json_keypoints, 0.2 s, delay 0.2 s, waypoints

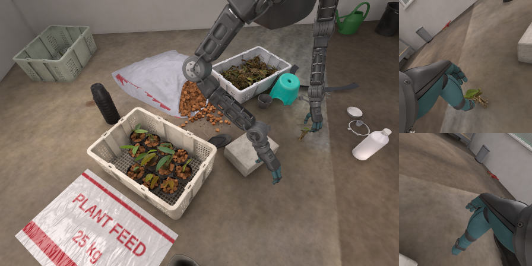R 366 -353 288, 0 0 -100, 100 0 0, 96, tips 15 -12 123, 21 106 124, 4 106 125, -13 107 122. L 310 178 145, 1 -1 -100, -88 48 -1, 54, tips 15 -13 125, 21 -82 125, 4 -83 125, -12 -83 122. Base. Camera 504 -868 1130, -47 38 -79, 63 78 0
{"right": {"points": [366.2, -353.0, 408.2, 308.2, -353.0, 288.2, 424.2, -353.0, 288.2], "thumb": [14.9, -12.0, 123.1], "index": [21.1, 105.6, 124.2], "middle": [3.9, 106.3, 125.3], "ring": [-12.6, 106.7, 121.6]}, "left": {"points": [309.7, 179.4, 265.1, 277.9, 195.7, 144.8, 342.9, 160.5, 145.5], "thumb": [15.0, -13.3, 124.5], "index": [20.9, -81.9, 125.4], "middle": [4.1, -82.7, 125.2], "ring": [-12.4, -82.8, 121.6]}, "base": [0.0, 0.0, 0.000]}

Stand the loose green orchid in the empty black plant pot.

{"right": {"points": [366.3, -353.2, 408.3, 308.4, -353.2, 288.3, 424.4, -353.1, 288.3]}, "left": {"points": [311.8, 181.3, 211.3, 283.1, 197.0, 91.1, 342.0, 165.1, 91.5], "thumb": [14.9, -19.8, 124.5], "index": [20.9, -78.2, 125.4], "middle": [4.1, -81.4, 125.2], "ring": [-12.4, -78.0, 121.7]}}
